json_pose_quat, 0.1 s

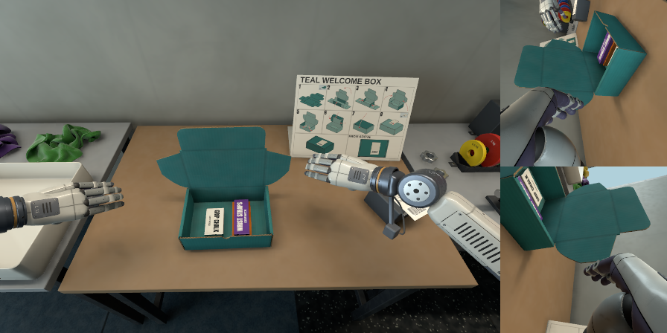R 564 -164 166, 66 17 -73, 2 97 24, 96, tips 15 -12 123, 21 106 124, 4 107 125, -13 107 121, -28 104 102. L 399 413 181, 63 6 -77, -24 97 -11, 96, tips 15 12 123, 21 -106 124, 4 -106 126, -13 -106 122, -28 -101 104. Base. Head 6 48. Camera 128 8 671, 66 7 -74, 10 -99 0
{"right": {"position": [0.564, -0.164, 0.166], "rotation": [0.348, 0.053, 0.930, 0.110], "gripper": 0.096, "thumb": [0.015, -0.012, 0.123], "index": [0.021, 0.106, 0.124], "middle": [0.004, 0.107, 0.125], "ring": [-0.013, 0.107, 0.121], "little": [-0.028, 0.104, 0.102]}, "left": {"position": [0.399, 0.413, 0.181], "rotation": [0.336, -0.131, 0.933, -0.014], "gripper": 0.096, "thumb": [0.015, 0.012, 0.123], "index": [0.021, -0.106, 0.124], "middle": [0.004, -0.106, 0.126], "ring": [-0.013, -0.106, 0.122], "little": [-0.028, -0.101, 0.104]}, "base": [0.000, 0.000, 0.000], "head": [0.103, 0.839]}

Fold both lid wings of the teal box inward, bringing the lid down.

{"right": {"position": [0.585, -0.155, 0.168], "rotation": [0.407, -0.004, 0.907, 0.106], "index": [0.022, 0.106, 0.124], "ring": [-0.012, 0.107, 0.121], "little": [-0.028, 0.104, 0.103]}, "left": {"position": [0.420, 0.414, 0.181], "rotation": [0.397, -0.091, 0.913, -0.016], "index": [0.021, -0.105, 0.125], "middle": [0.004, -0.107, 0.125], "ring": [-0.012, -0.106, 0.122], "little": [-0.029, -0.104, 0.102]}}
